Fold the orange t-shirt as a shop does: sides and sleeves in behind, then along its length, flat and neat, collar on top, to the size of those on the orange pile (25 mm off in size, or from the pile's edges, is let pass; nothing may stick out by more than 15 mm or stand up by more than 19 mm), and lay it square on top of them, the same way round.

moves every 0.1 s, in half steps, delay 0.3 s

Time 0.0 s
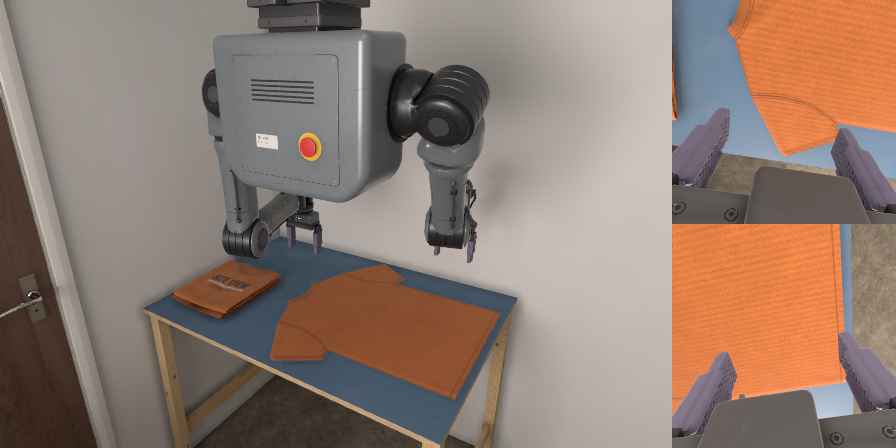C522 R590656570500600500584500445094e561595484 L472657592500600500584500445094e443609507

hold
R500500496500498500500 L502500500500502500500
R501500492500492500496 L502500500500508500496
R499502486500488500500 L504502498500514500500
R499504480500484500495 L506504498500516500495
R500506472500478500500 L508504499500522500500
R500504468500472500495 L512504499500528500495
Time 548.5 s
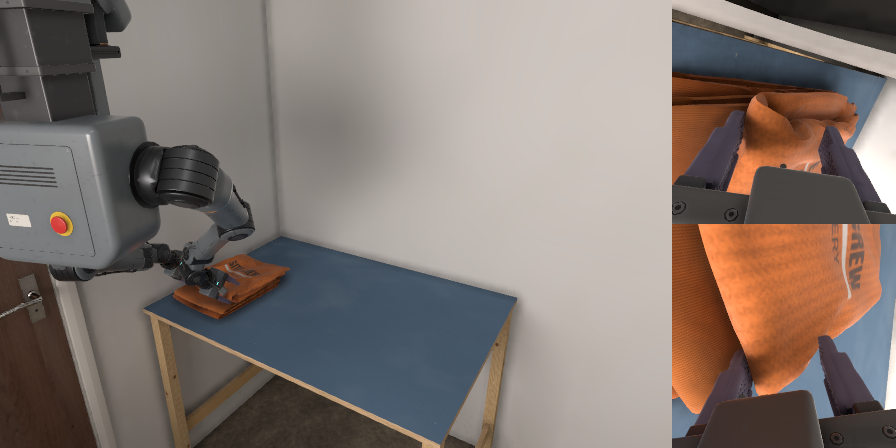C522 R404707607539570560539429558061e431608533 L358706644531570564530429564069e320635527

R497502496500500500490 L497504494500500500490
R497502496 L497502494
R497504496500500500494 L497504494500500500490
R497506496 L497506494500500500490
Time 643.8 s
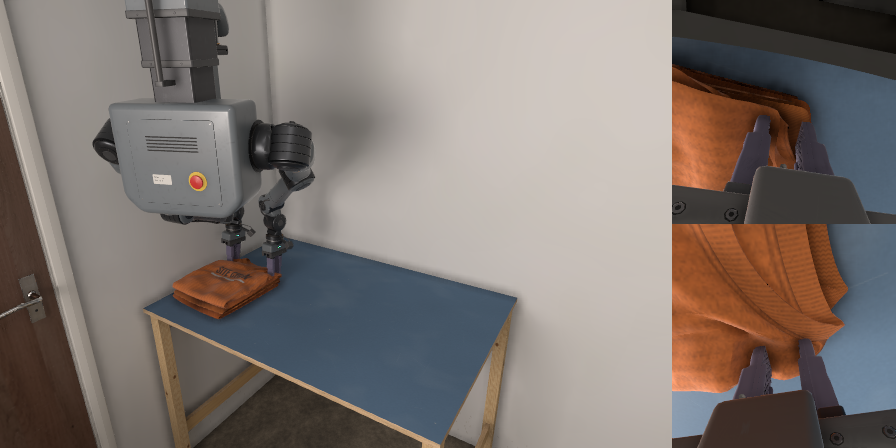C522 R436712652493599488554514583028e465597606 L387712686490599491554513583026e366624612

R502502502496500504500 L502502504494500503500
R504502504496500504500 L504504504
R502502504e485504494 L504502504500500502500
R500500504 L504502502
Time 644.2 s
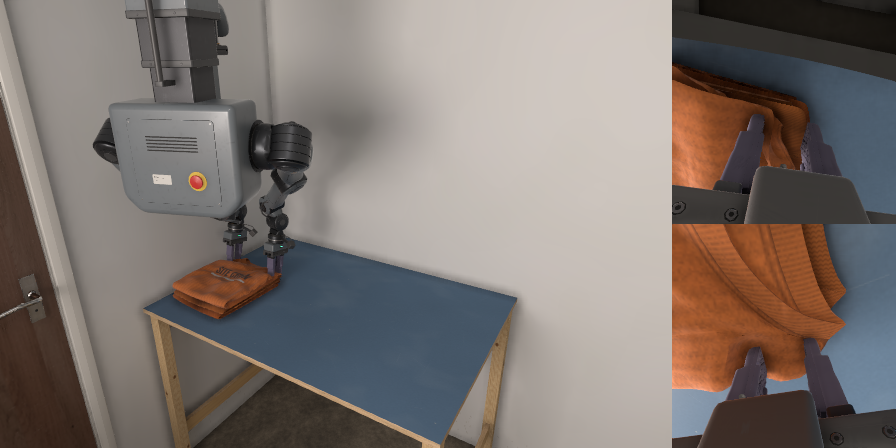C522 R436712653490598484554519582036e458600604 L388713686487598486554519582036e370616619

R506500505 L506502505
R502502502 Le511462525
R502502502e504498502 L504500500
Re506496503 Le501492506
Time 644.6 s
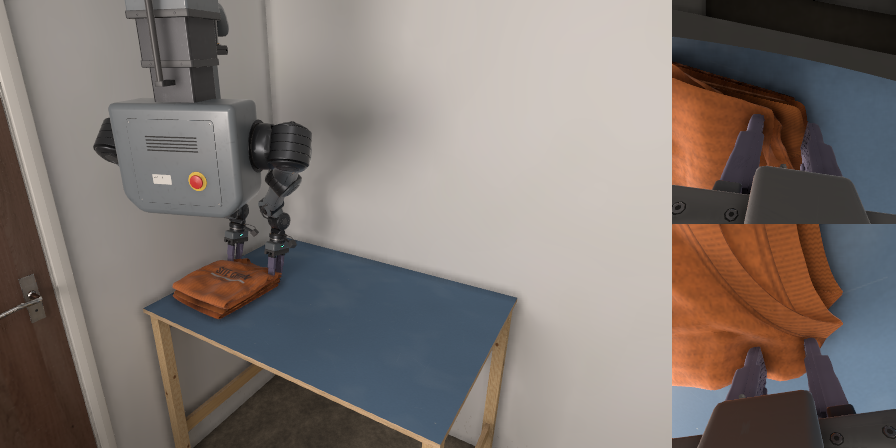C522 R437712654489598482553521582037e456600604 L388713687485598485553521582036e372610624

hold
hold
R500502500500500500497
R500502498500500500496
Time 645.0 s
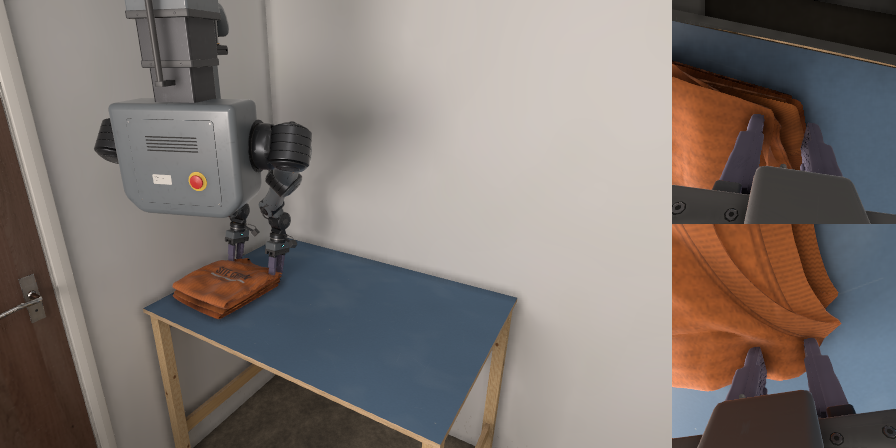C522 R437712654489598482553521582037e456600604 L389713687485598485554521582036e373606626

R500502498500500500490
R500502498500500500505
R500500500500500500509
hold
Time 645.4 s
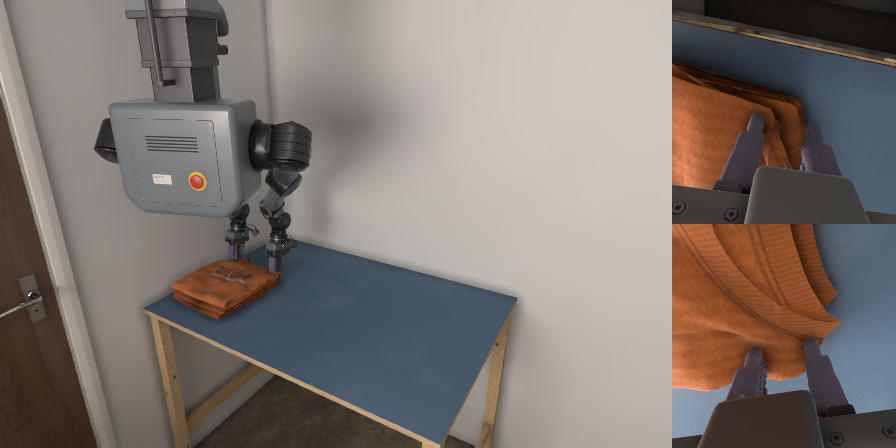C522 R437712654489598483553521582027e456600604 L389713687485598485554520582036e373606626

hold
hold
hold
hold
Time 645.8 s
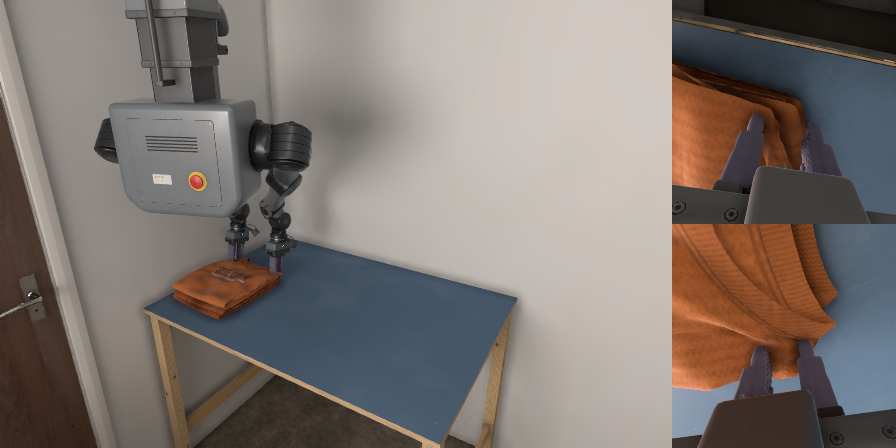C522 R437712654489598483553521582033e456600604 L389713687486598485554520582036e373606626

hold
R500496498 L500496502e494530481
R500488498502500498500 L500490504e486556460
R502478498 L500480500500498498500e481562454
R502468500502500498500 L502470498502498496500e481554456
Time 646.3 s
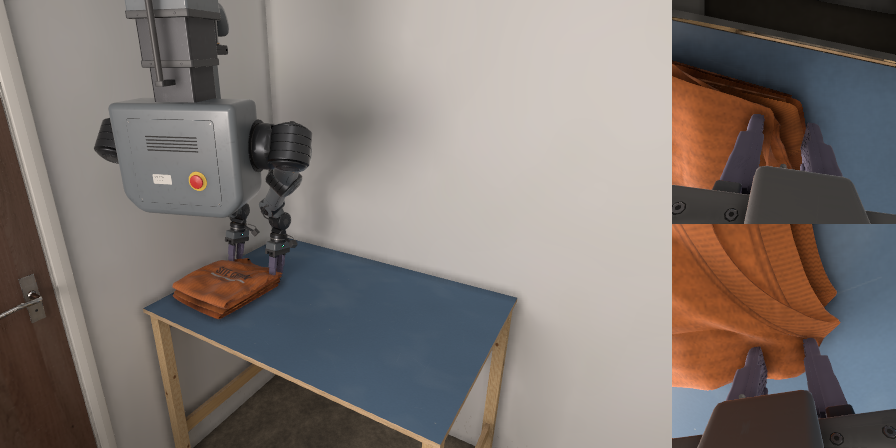C522 R437712654489598483553521582036e457599604 L389712688485598485554520582036e373608624

R500462498 L500462496502498496500e481544459
R501458494502500498500 L501460494502496498500e484536464
R501458494502500498500 L501458492502496498500
R503458492502500498500 L503458490502498498500
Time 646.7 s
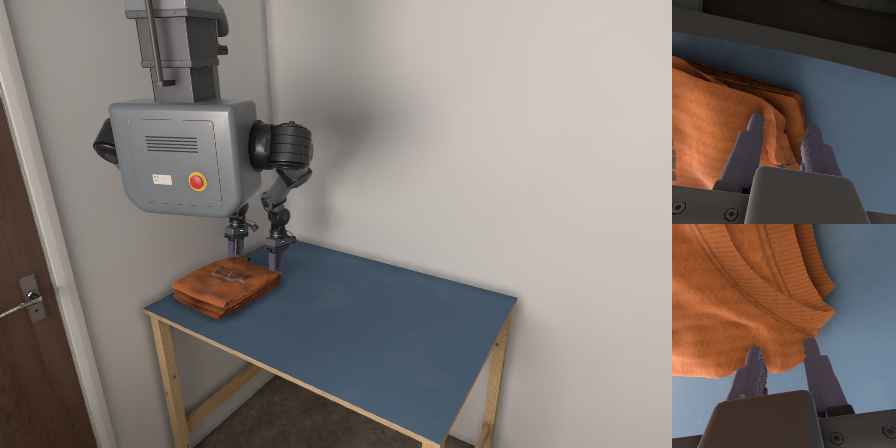C522 R437705654490598484554518582036e467592609 L389706687488598486553518583036e369621615

R501458490502500498500 L502458486502498498500
R502456486504500498500 L504458484502496496500
R500458484 L504458482
R502460482502500498500 L504458480502498498500
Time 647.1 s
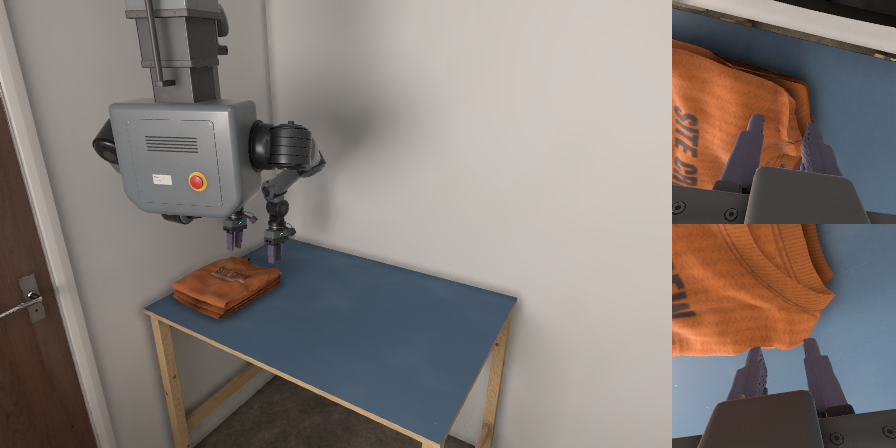C522 R438696652492599487554515583036e478585611 L390696685490599488551515584036e365627608

R500458482502500498500 L503458476502496496500
R501460478502500498500 L503460474
R503460478502500498500 L503460472502498498500
R503460476502500498500 L505458472502498496500
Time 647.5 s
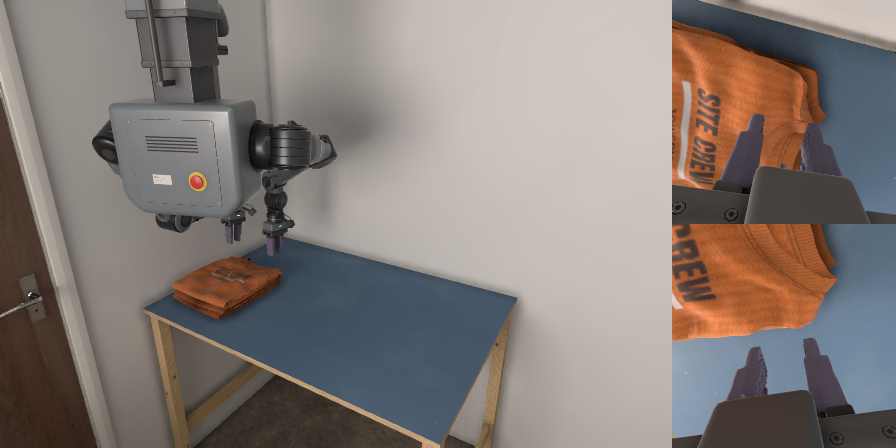C522 R438686649493599490554512583036e487578612 L391687681493599490549512586036e363632601

R501464476502500498500 L505464472500496496500
R501470478502500498500 L505470474
R500476484 L502476480502498500500e498508482
R501486488500500498500 L502484486
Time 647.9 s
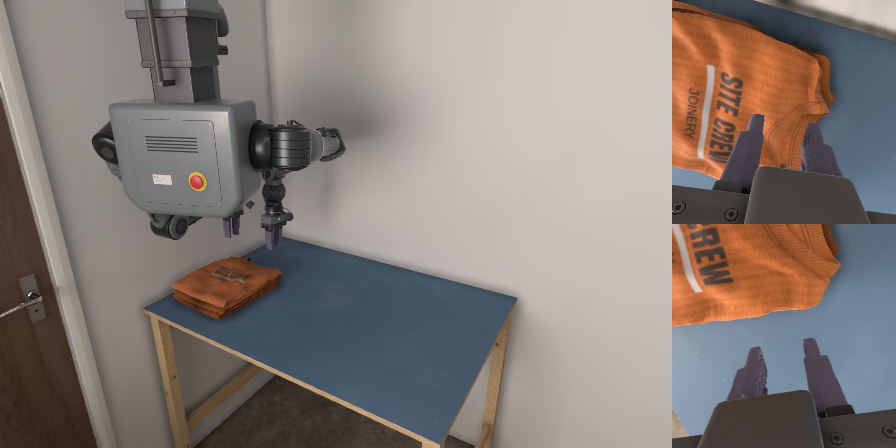C522 R438678643495600492554510583036e494573611 L392678675496600492548510587036e361635596

R501494494 L501492492
L500498498
hold
R500500500
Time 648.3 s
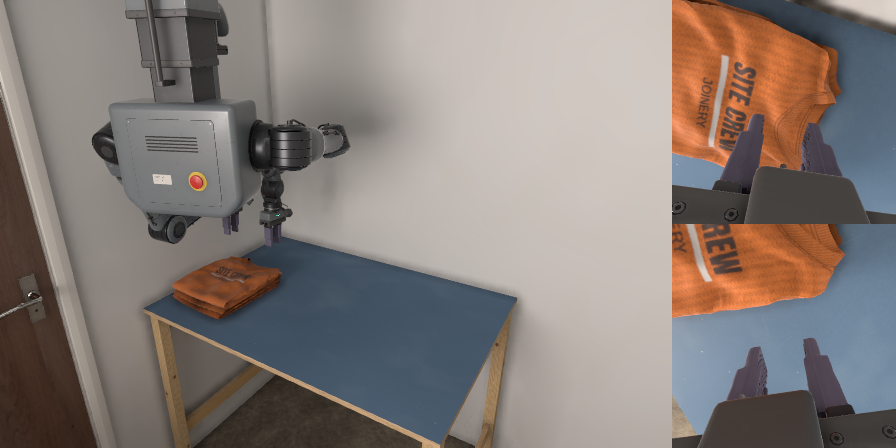C522 R438674641496600493555508583036e496571611 L392674671496600492547509588036e360636593

R500500498500500500514 L500500498500500498514
R497500494 L497500494
R492500485 L491500487
R487500474502500500500 L482500478502500500500
R484500468 L479500469502500498500
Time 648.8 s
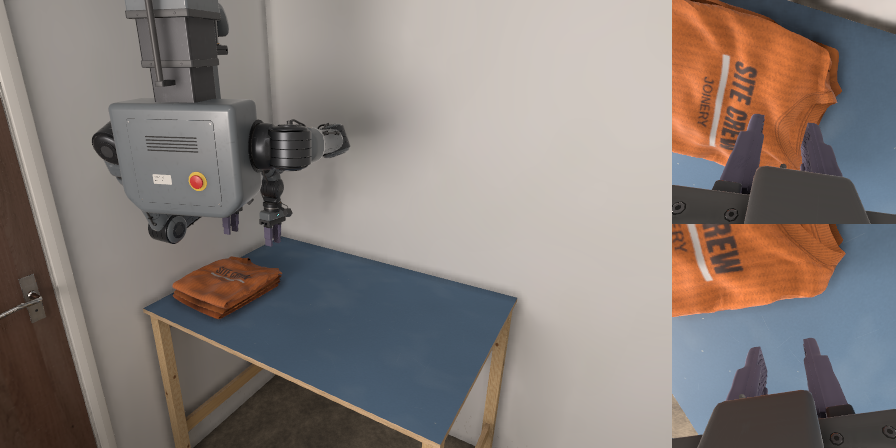C522 R438674640496600493555508583036e496571611 L392674671496600493547508588036e360637592

R480500461502500498500 L478500463502500498500
R481500459 L476500463502500498500
R479500459502500498500 L476500463502500498500
R480500461504500498500 L476500463502500498500
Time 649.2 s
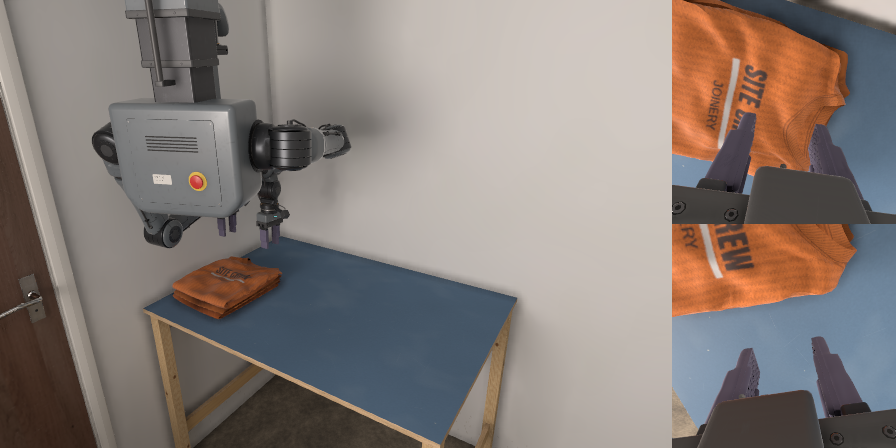C522 R435674634496600494555507583050e497572610 L388674665497600494547507588050e357640586

R480500461504500498500 L476500463502500498500
R481500459 L476500463502500498500
R481500459502500498500 L476500463504500498500
R480500461 L476500463
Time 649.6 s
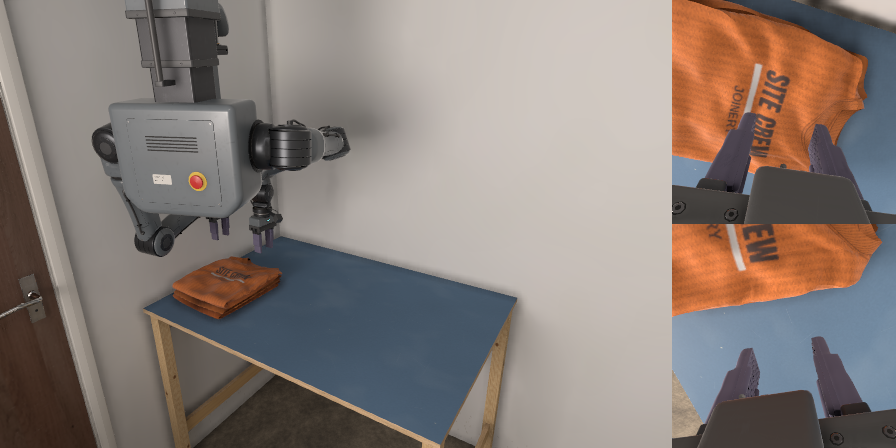C522 R431674626497600497555504584050e496574610 L383674657499600496547504588050e353642576

R480500461502500498500 L478500463502500500500
R482500466e479500506 L480500467502500498500
R487500472502500498500 L483500474
R492500483 L490500483
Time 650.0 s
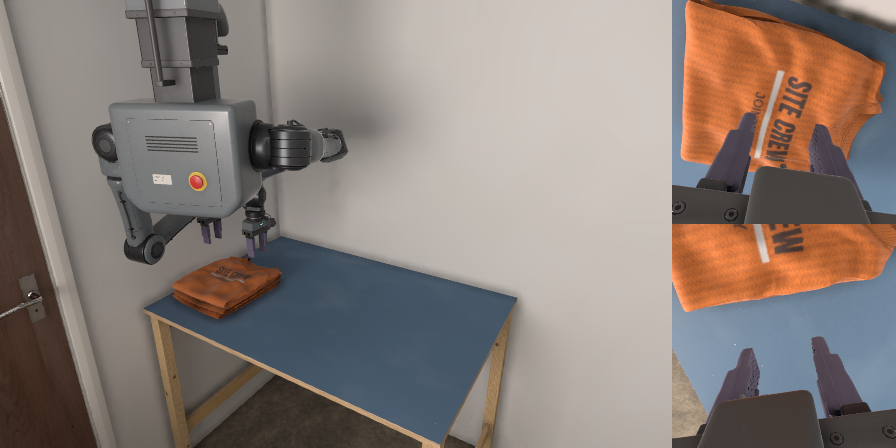C522 R426674617499600499555502584050e493576611 L378674649500600499547501588050e348644566

R497500492 L495500493
hold
hold
R504508504
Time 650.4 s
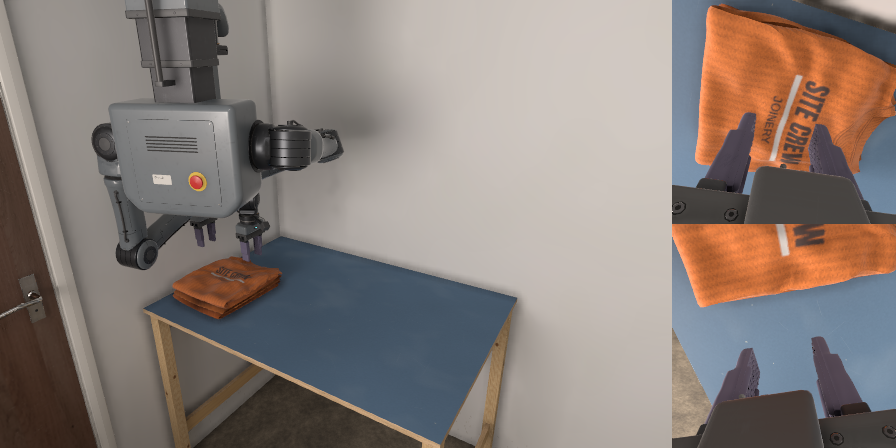C522 R424674611499600500555500584050e491575611 L374674644501600499547500588050e347644562

R507516509
R511526511
R514534516
R518542518
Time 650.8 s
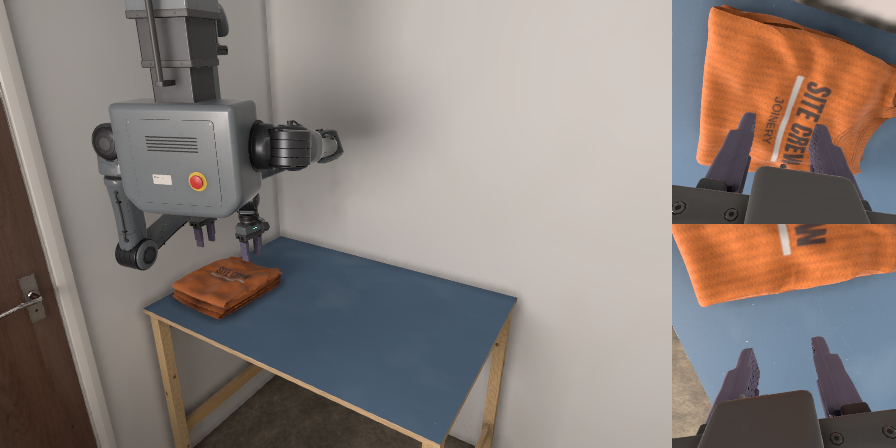C522 R424675612500600500555500584050e491576611 L374674644500600499547500588050e347644562

R516546520
R514546518
R512546516
R511544513
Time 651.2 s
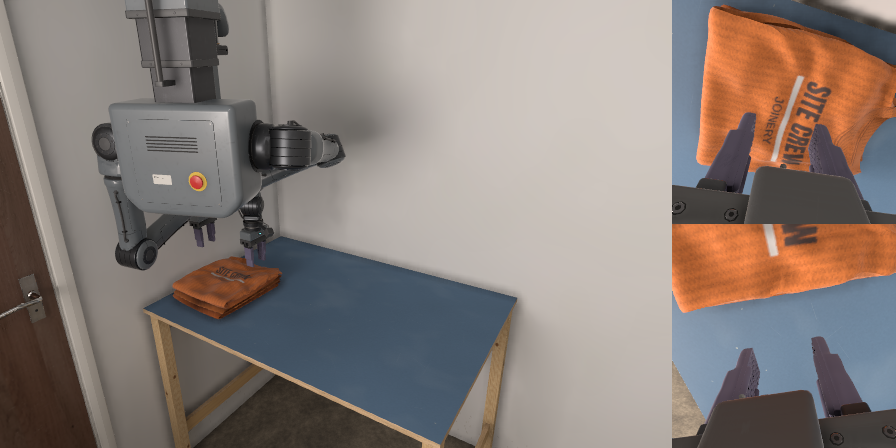C522 R428683615500600500555500584050e493581610 L374674644500600499547500588050e347644562

R509544511
R507542511e486516498
R505540509e486516498
R503538508
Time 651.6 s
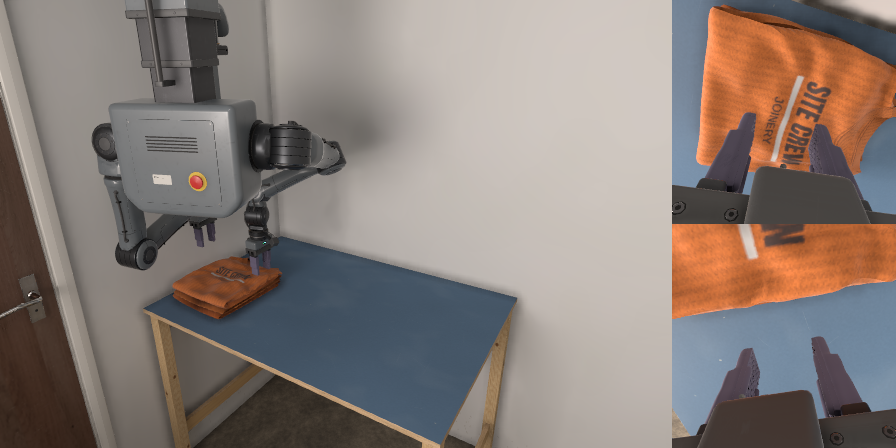C522 R430693619500600500555501584050e492586608 L374674644500600499547500588050e347644562

R504536504
R502534504
R500532504
R498532504500500498500
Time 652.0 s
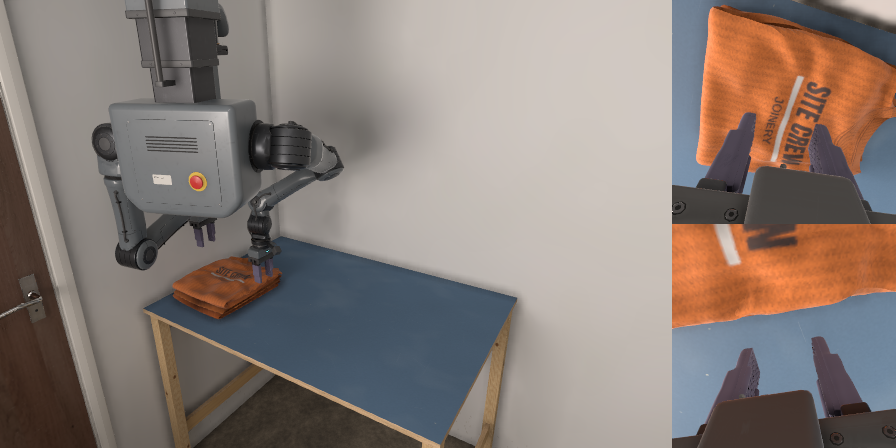C522 R431702621500600500555501584050e490591607 L374674644500600499547500588050e347644562

R498528502
R498524502
R500518502
R500512500
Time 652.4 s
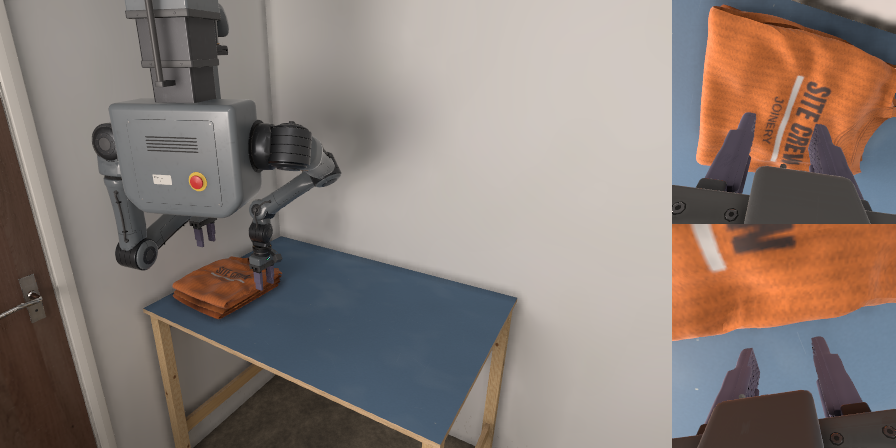C522 R431709622500600500555500584050e487595606 L374674644500600499547500588050e347644562

R498508500
R498504502
R496500504
R491500505
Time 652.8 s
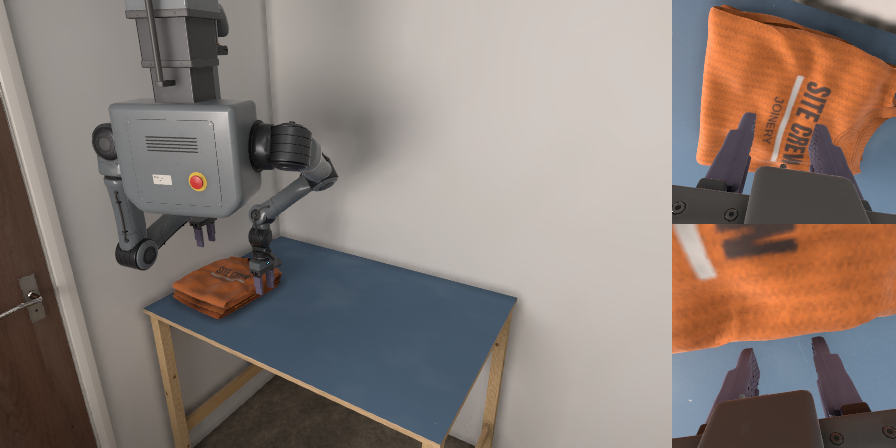C522 R431713622500600500555500584050e486597605 L374674644500600499547500588050e347644562

R489500507
R489500507
R489500507
R489500507
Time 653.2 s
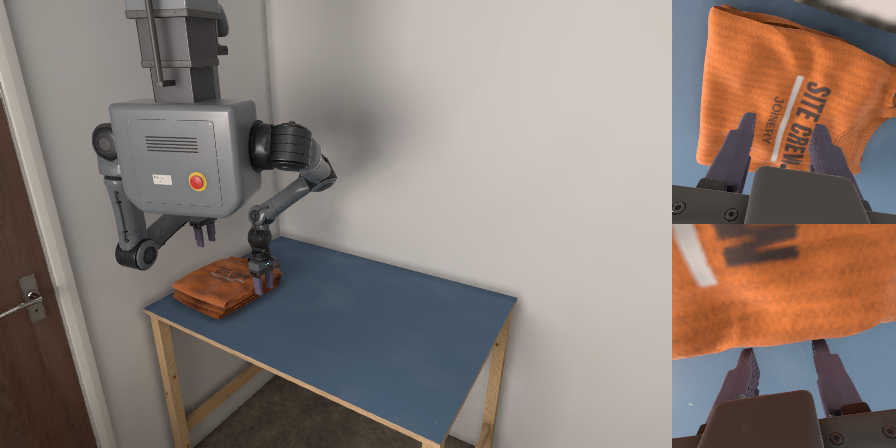C522 R429714622500600500555500584050e484597605 L374674644500600499547500588050e347644562

R489500509
R489500509
R489500507
R491500505
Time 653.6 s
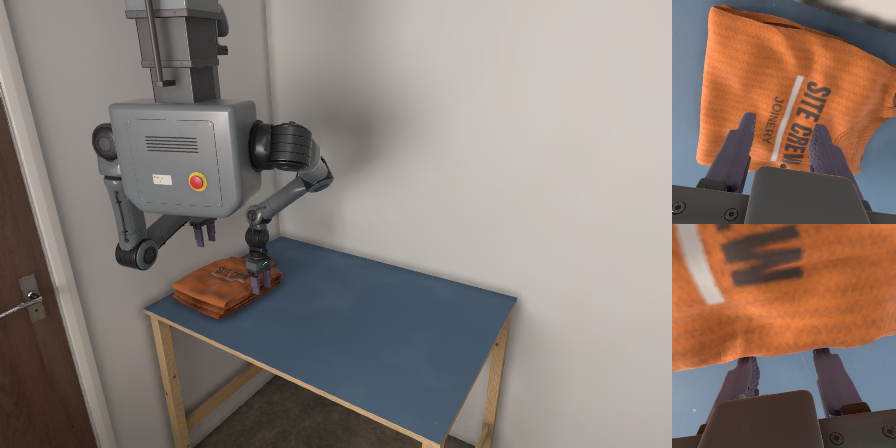C522 R427714624500600500555500584050e481598606 L374674644500600499547500588050e347644562

R494500503
hold
hold
hold
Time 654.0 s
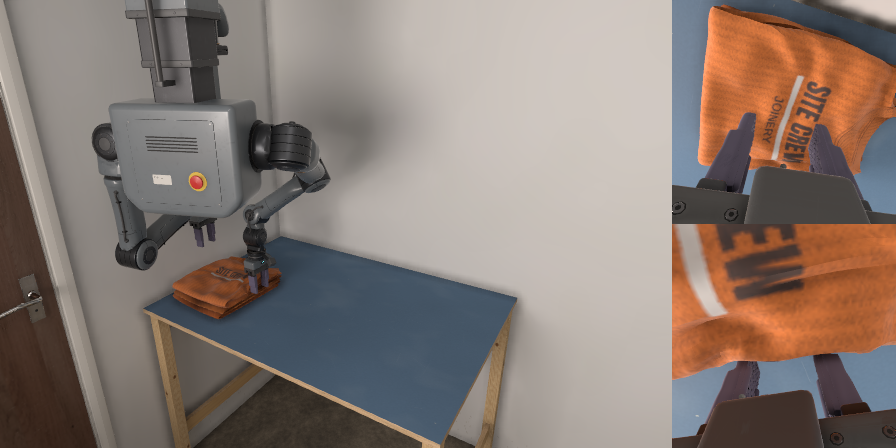C522 R425714625500600500555500584050e479598606 L374674644500600499547500588050e347644562

R504500498
R509500495e510492501
R513498489e514492502
R514498483e520496498
R512498479e520498498
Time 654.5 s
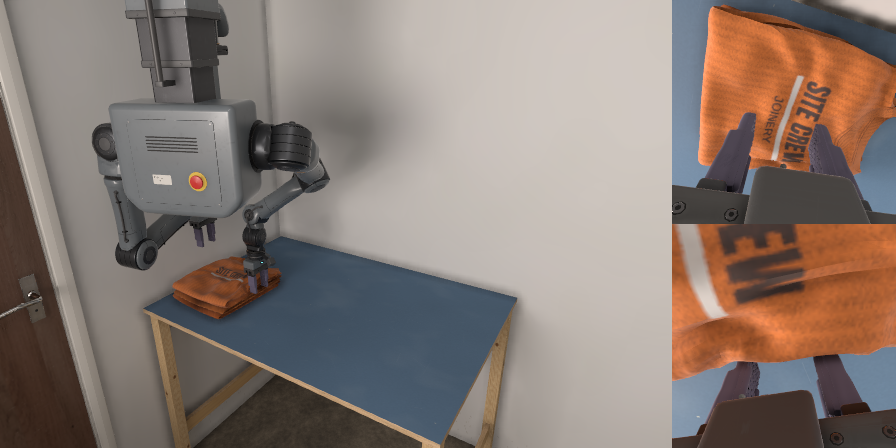C522 R425714625500600500555500584050e480597606 L374674644500600499547500588050e347644562

R511498477
R505500474 L500498500502500500500
R499500470
R494500465
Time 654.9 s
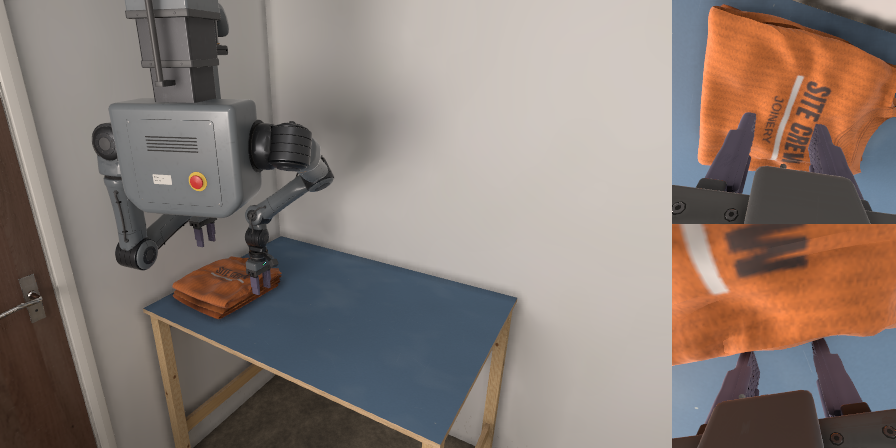C522 R428713621500600500555500584050e484597606 L374674644501600499547500588050e347644562

R490498467
R484498466500500502500
R478500461
R475502457e484508498
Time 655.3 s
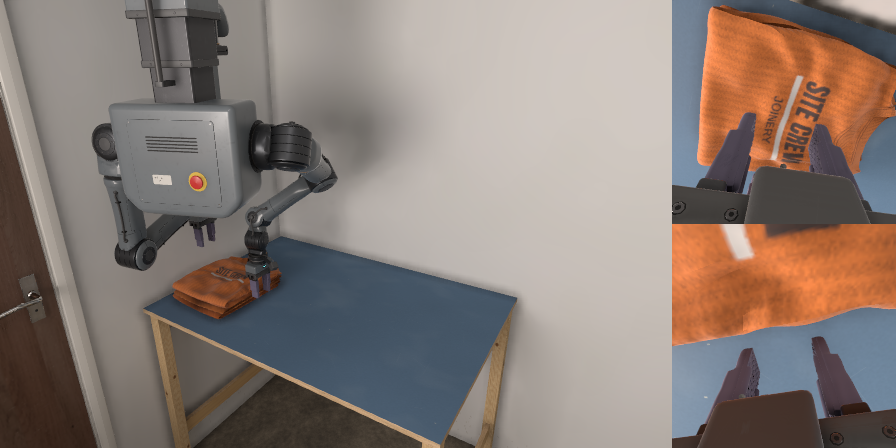C522 R428713614500600500555500584050e486598605 L374673644500600500547500588050e346644561

R471502456
R471500458
R473502459
R476502467
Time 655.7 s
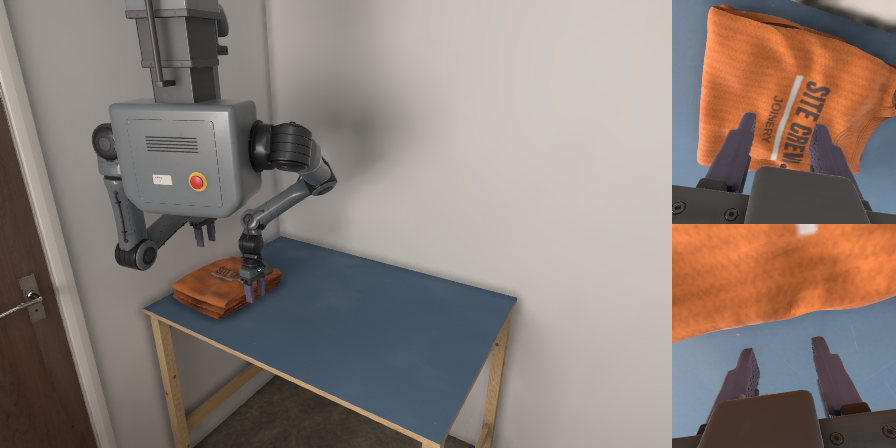C522 R423713606499600500555500584050e483600604 L374673644500600500547500588050e346644561

R482500478
R491500489
hold
hold
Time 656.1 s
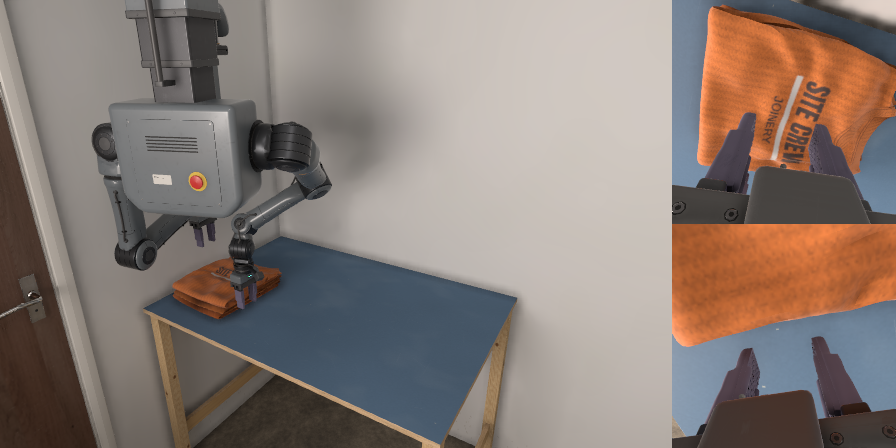C522 R417713598499600500555500584050e480603603 L374673643500600500547500588050e346644561

hold
R498502502
R496502504
R491500505500500498500
R489500509
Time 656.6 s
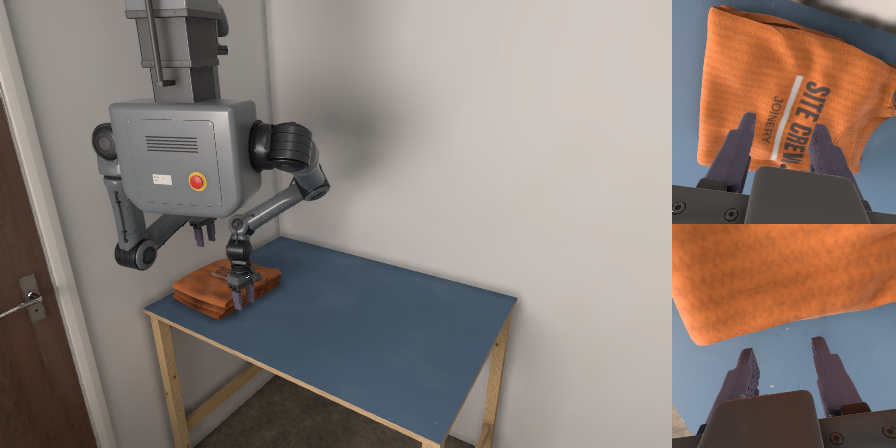C522 R416713597500600500555500584050e479604602 L374673644500600500547500588050e346644561

R487500509
R489500507
R489500507
R489500509
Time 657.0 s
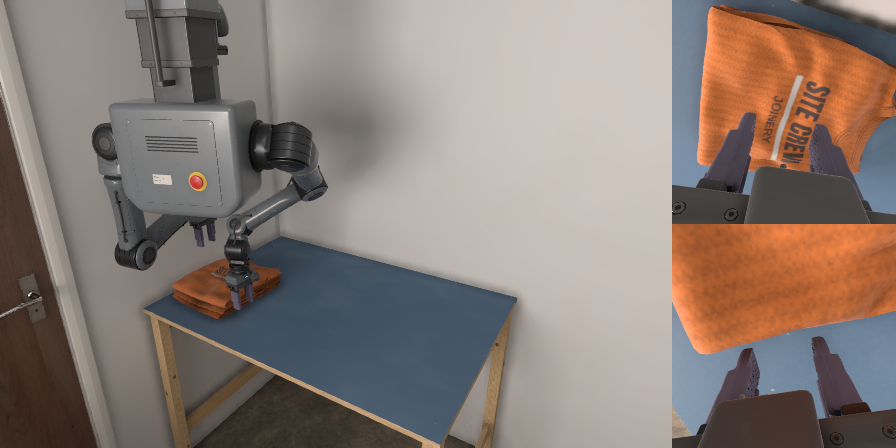C522 R414714598500600500555500584050e476604603 L374673644500600500547500588050e346644561

R489500509
R489500507
R489500507
R489500507
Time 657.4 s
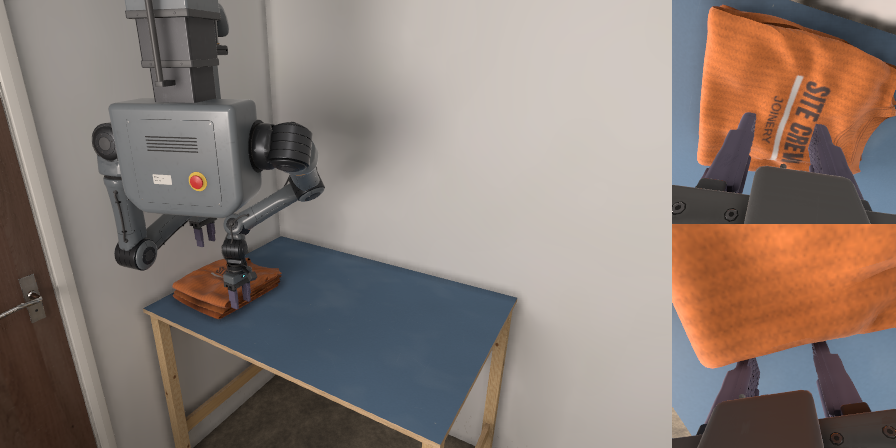C522 R412714600500600500555500584050e474604603 L374673644500600500547500588050e346644561

R491500507e490494503
R493500505
hold
hold
